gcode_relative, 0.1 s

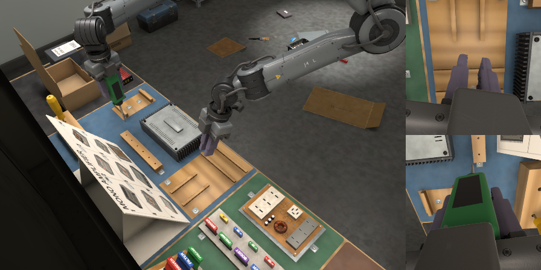R 369 -136 217, -1 2 -100, 100 9 0, 46. L 276 209 133, 34 -7 -94, -20 -98 0, 17. Base. Camera 645 677 868, -40 -53 -75, -74 66 -7

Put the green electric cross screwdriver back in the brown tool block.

T1 G91 G1 X22.3 Y-10.0 Z2.7 A-0.1 B-0.2 C-1.1 S36.8
